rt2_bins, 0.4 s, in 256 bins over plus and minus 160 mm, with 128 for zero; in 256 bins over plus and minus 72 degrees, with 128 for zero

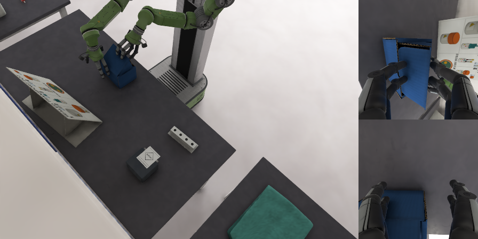R 625 -70 76, 7 6 -100, -1 -100 -6, 126, tips 18 -74 147, 18 74 147, -18 74 146, -18 -74 146. L 495 16 156, 67 -2 -74, 74 -1 67, 46, tips 19 31 147, 18 -31 147, -18 -31 147, -18 31 147. Base. Camera 1060 875 1372, -38 -27 -89, -71 70 9

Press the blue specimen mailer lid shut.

0 128 128 128 128 128 128 0 128 128 128 128 128 128 128 128 128 128 128 128 113 128 107 128 128 128 164 128 128 128 128 128 129 128 128 128 128 128 128 128 128 128
